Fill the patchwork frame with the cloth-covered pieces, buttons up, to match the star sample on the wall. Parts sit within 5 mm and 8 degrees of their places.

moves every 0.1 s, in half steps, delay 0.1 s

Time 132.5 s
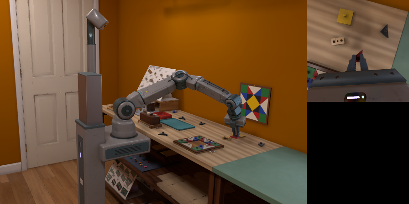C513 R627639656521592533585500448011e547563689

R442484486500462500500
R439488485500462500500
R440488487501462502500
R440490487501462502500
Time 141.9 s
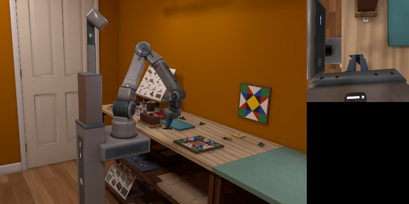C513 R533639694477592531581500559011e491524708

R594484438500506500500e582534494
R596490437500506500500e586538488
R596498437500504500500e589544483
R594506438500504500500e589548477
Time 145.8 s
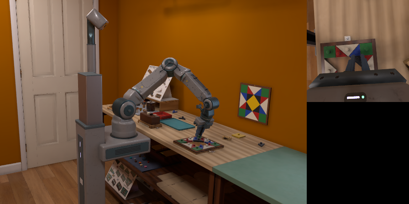C513 R575643670480592533585500553016e529546702

R487476600502506501511
R483482610502508501500e447480545
R484486612502508501500e449486545
R484488613503508503500e450490540
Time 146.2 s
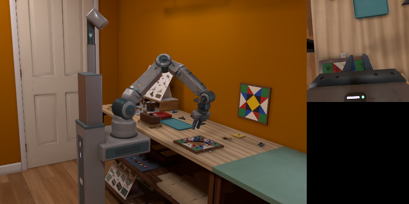C513 R573639688480591535587500550027e521542709

R484488613505508503500e452492535
R486492613504508501500e454494533
R486494613504508501500e457494532
R484494613505508503500e459498531
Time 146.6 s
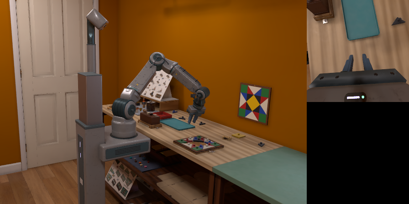C513 R570637715481590539590500544027e508540719

R484494613505508503500e461502531
R484496613504508501500e463504530
R484496613504508501500e465506529
R484498613504508501500e469510528
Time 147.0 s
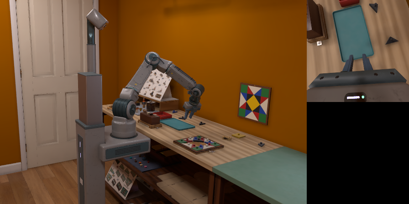C513 R567636736482589542592500539027e502540724

R484500613504508501500e471514530
R486500613504510501500e473516529
R486500613504510501500e477518528
R484500613504508501500e480522529
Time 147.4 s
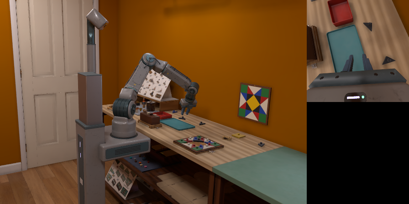C513 R564636764484587546595500532027e494544732

R484500613504508501500e480526531
R484502613504508501500e484530530
R486504613504508501500e486532529
R486504613504508501500e488536531
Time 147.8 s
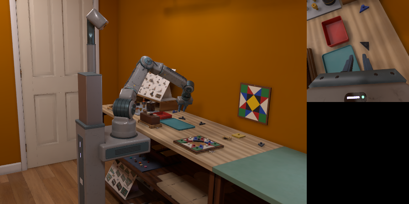C513 R561636788486586549596500527027e491550738

R484504613506508500500e490538530
R486506613506510500500e494542529
R488508612504510501500e499548530
R486510613504508501500e505556530
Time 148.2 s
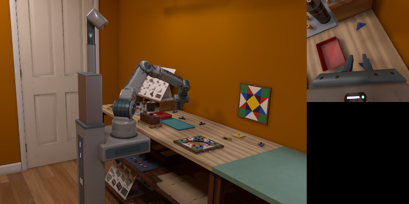C513 R558637812489584552598500521027e490560745

R486512611504508501500e506560527
R488516606504508499500e512566526
R491518595504506499500e521568521
R492524576e523564514
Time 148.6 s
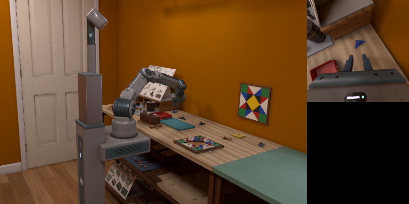C513 R555640836491583555599500515027e493574751

R496524549e521550508
R501522525e509532503
R502514508e505516503
R502506501
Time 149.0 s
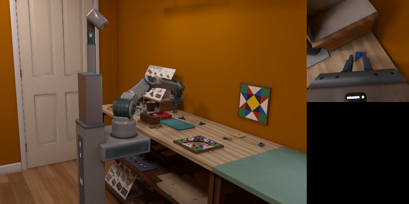C513 R554645845492583555599500515027e496582752

R502500499
hold
hold
R500508506
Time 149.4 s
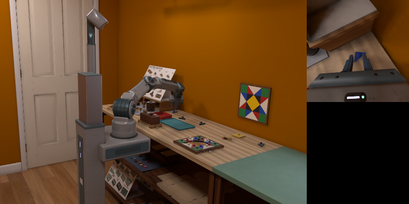C513 R554645845492583555599500515027e496582752

R500518513
R500524515
R500524513
R499516511502502499500
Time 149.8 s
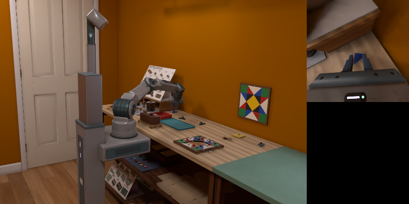C513 R554649848492583555599500515027e498587752

R498510507
R497504505
hold
hold
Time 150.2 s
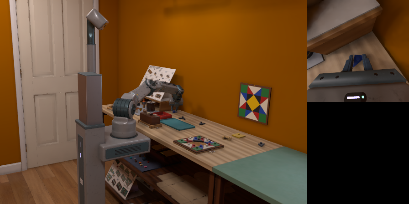C513 R553651849492582556599500514027e498588753

R500498500500500500472
hold
hold
hold
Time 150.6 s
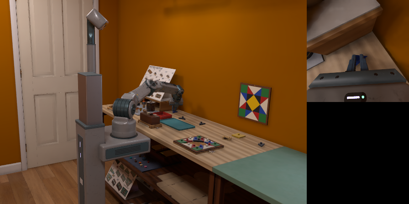C513 R553651849492582556599500514011e498588753

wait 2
R500490500
R501478496
R501466483
R502462464
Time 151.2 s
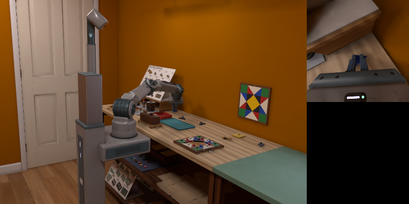C513 R554647848492582556599500514011e497585752

R502464439500504500500
R503470413498510501500e446412487
R502474397498514501500e444412481
R502480391498516501500e450416473
